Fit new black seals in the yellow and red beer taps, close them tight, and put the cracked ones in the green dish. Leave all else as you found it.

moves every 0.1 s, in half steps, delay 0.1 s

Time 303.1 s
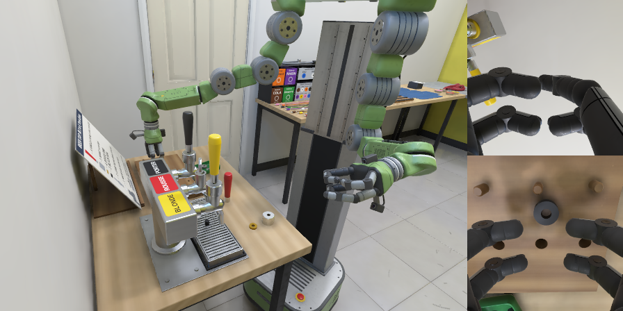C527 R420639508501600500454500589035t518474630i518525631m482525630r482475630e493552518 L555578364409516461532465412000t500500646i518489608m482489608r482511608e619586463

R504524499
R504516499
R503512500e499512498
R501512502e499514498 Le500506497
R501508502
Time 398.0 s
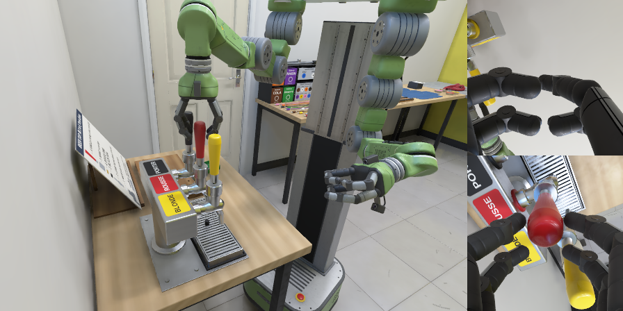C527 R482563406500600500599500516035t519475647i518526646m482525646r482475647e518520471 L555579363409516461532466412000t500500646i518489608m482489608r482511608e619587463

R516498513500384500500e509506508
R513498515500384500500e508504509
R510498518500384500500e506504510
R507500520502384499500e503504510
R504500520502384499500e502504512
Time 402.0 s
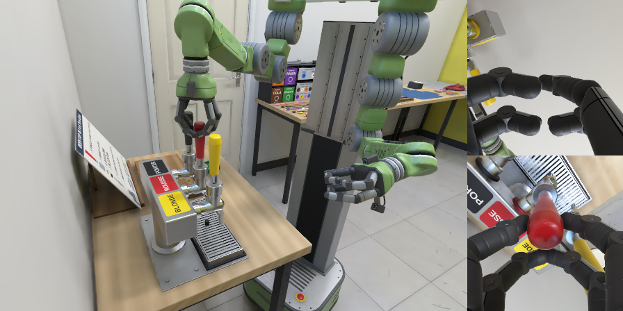C527 R481563406500600500599500489024t518481645i518520645m482506640r482496640e517524470 L555578364409516461532466412000t500500646i518489608m482489608r482511608e619586463

Ri499457474
hold
Rt500533481i499453469m500470478r500529479
R498496501500518500500i499453469
R494494502501540502500i499453469e496494495
R494494502501536502500i499453469
R497494500498518501500
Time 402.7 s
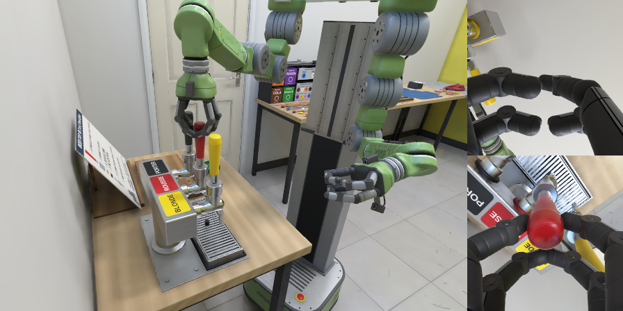C527 R480563406500600500597500476023t518481645i518520645m482506640r482496640e517524470 L555578364409516461532466412000t500500646i518489608m482489608r482511608e619586463

Ri499453469
R500494500500504500500i499453469
Ri499453469
Ri498453468
R501498502500500500500i498453468
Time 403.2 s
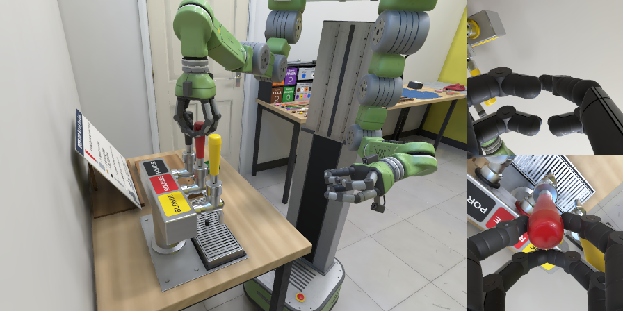C527 R480563406500600500595500470023t517481645i518520645m482506640r482496640e517524470 L555578364409516461532466412000t500500646i518489608m482489608r482511608e619585463

Ri498453468
Ri498453468
Ri498454469
R501498502500500500500i498454468
Ri498453468
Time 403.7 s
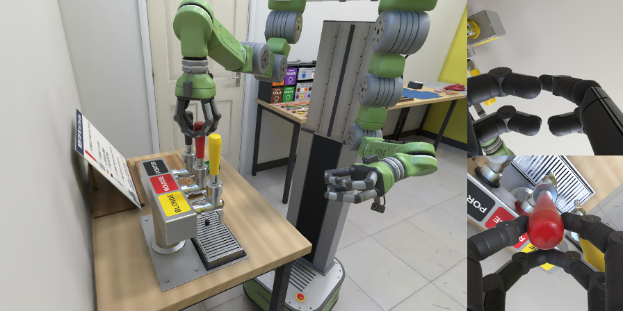C527 R480563406500600500596500471023t517481645i518520645m482506640r482496640e517524470 L555578364409516461532466412000t500500646i518489608m482489608r482511608e619585463

Rm500471478r500528479
Rm500472478r500527479
Rt502533481
R500498503500504500500t501520492i500471487m500485490r500515490
R498494501500506500500t500502500i500497500m500501500r500499500
R500494500501508502500t500499500i500501500m500504501r500495501
R500494500t500499500m500505501r500495501
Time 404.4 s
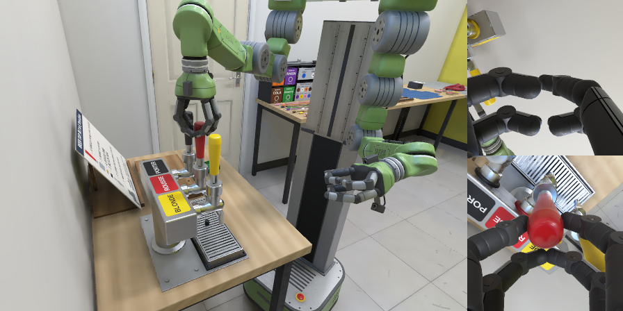C527 R480563406500600500595500469027t517479646i518522646m482508641r482494640e517523470 L555578364409516461532466412000t500500646i518489608m482489608r482511608e619585463

Rt500499499i500501499m500505500r500495500
Rt500498499i500501499
Rt501491500i500508500m500514503r500486503
Rt501490501i500509501m500517505r500482505
Rt501494501i500506501m500515504r500483505
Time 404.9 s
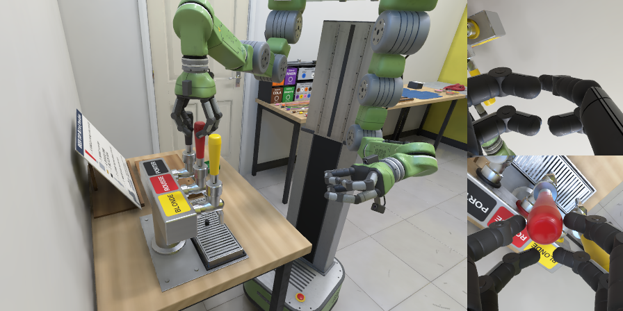C527 R480562406500600501595500468039t517473646i518527646m482518643r482483642e517523469 L555578363409516461532466412000t500500646i518489608m482489608r482511608e619585463

Rm500509503r500489503
Rm500505501
Rr500497501
R501492504t501500500
R501482504
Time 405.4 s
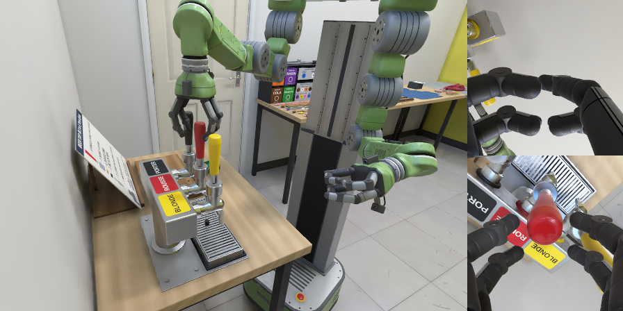C527 R480562406500600501595500468046t518469646i518531646m482531646r482469646e517523469 L555579363409516461532466412000t500500646i518489608m482489608r482511608e619585463

R501468504r500501500
R501454504r500501500
R509444505t500495500i500506500m500505500r500495500
R525436508t500489500i500511500m500511500r500489500
R553448513t500489500i500511500r500489500
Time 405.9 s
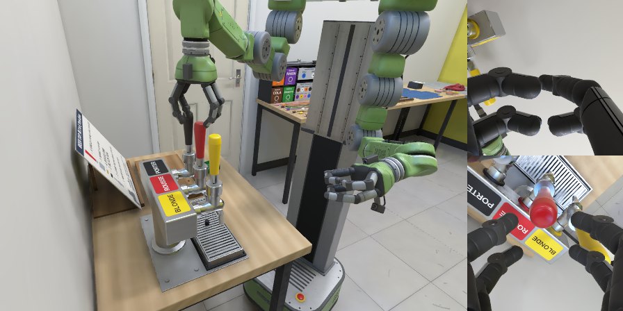C527 R481552406500600501595500468052t519466646i518534646m482534646r482467647e517516469 L555578363409516461532466412000t500500646i518489608m482489608r482511608e619585463

R586474519m500507500
R606510524500500500500
R610542526
R599564525
R582574523
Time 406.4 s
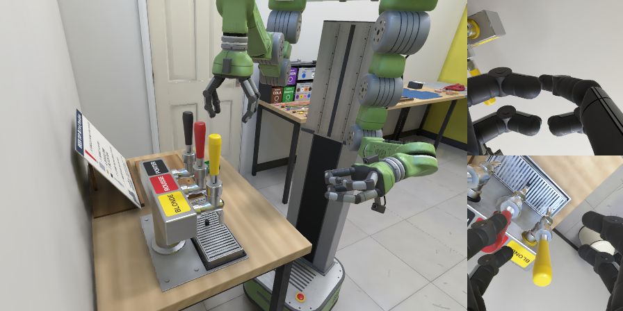C527 R506554411499600500595501468070t519457646i518543646m482542646r482458647e532520479 L556578364409516461532466412000t500500646i518489608m482489608r482511608e619585463

R564574520
R548564517
R536548515
R526532512
R515518508
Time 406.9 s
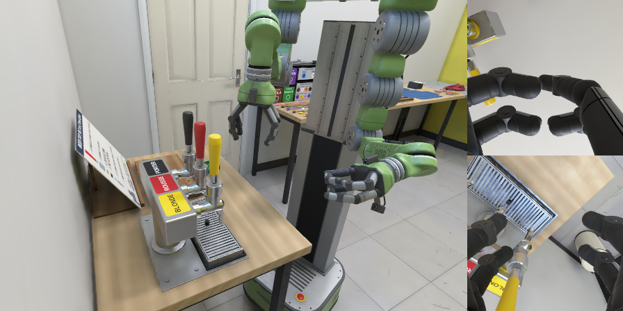C527 R518568414499600500595501468070t519457646i518543646m482542646r482458647e537532483 L555579363409516461532466412000t500500646i518489608m482489608r482511608e619585463

R507508505
R503502503
hold
hold
hold
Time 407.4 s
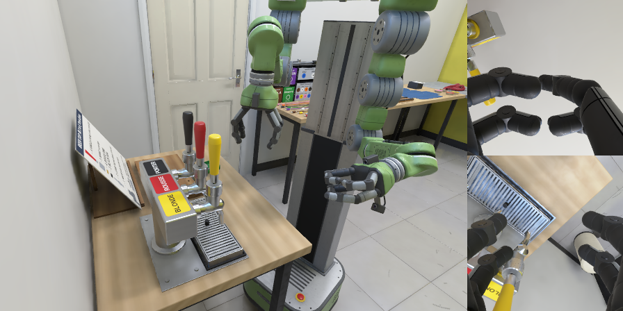C527 R519570415500600500595500468070t519457646i518543646m482542646r482458647e538534484 L555579363409516461532466412000t500500646i518489608m482489608r482511608e619585463

hold
hold
hold
hold
hold
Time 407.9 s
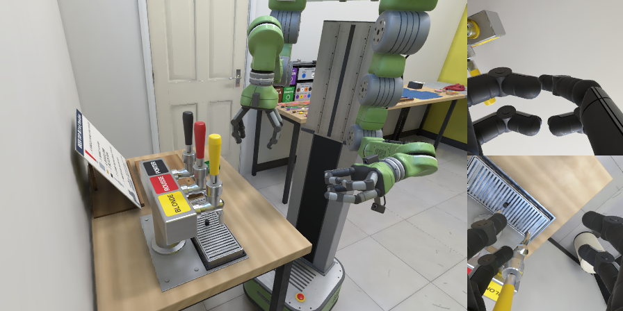C527 R519570415500600500595500468070t519457646i518543646m482542646r482458647e538534484 L555578363409516461532466412000t500500646i518489608m482489608r482511608e619585463

done
